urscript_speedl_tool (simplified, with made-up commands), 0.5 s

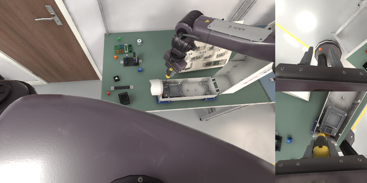R 179 558 368, -1 100 0, 53 0 -85, 31. L -485 549 175, 0 100 -1, 76 0 64, 44. Base. Head 20 66. Camera 1604, 0 91 41, 100 0 0

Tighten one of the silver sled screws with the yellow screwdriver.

right: speedl(in_tool([0.001, -0.005, 0.000, 0.00, -0.01, 2.15]), a=5)
right: rq_move(255)
left: speedl(in_tool([0.000, 0.000, 0.000, 0.00, 0.00, 0.00]), a=5)
left: rq_move(154)
set_base([0.000, 0.000, 0.000])
set_head([0.00, 0.00])
